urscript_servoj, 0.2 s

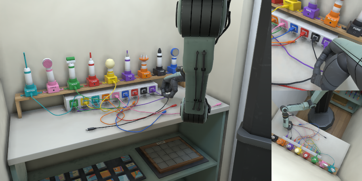R joints 72 23 92 38 -96 -26, 395 -466 41, 16 30 -94, 88 -47 0, 0, tips 23 47 129, 25 61 132, 8 54 75, -13 52 67. Torso joints 664. Base. Camera -127 633 533, 51 -79 -35, -84 -54 -2
servoj([1.2548, 0.4020, 1.6077, 0.6634, -1.6686, -0.4564])
rq_move(255)
set_thumb([0.023, 0.047, 0.129])
set_index([0.025, 0.061, 0.132])
set_middle([0.008, 0.054, 0.075])
set_ring([-0.013, 0.052, 0.067])
set_torso([0.664])
set_base([0.000, 0.000, 0.0000])

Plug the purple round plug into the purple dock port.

servoj([1.2893, 0.4254, 1.5637, 0.6719, -1.6699, -0.4942])
set_thumb([0.025, 0.063, 0.120])
set_index([0.029, 0.045, 0.119])
set_middle([0.008, 0.055, 0.075])
